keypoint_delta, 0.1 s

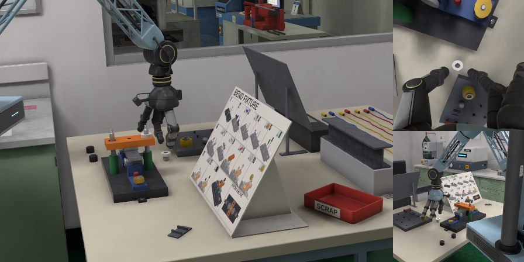R -125 571 1921, 0 100 0, -48 0 88, 42, tips 0 -34 176, 30 125 157, 0 32 178, -30 124 157. Base. Camera 642, -1 27 96, 100 4 0

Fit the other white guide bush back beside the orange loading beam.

R500506499503500495499500503t500500500i500500500m500500499r500501499 B500500500
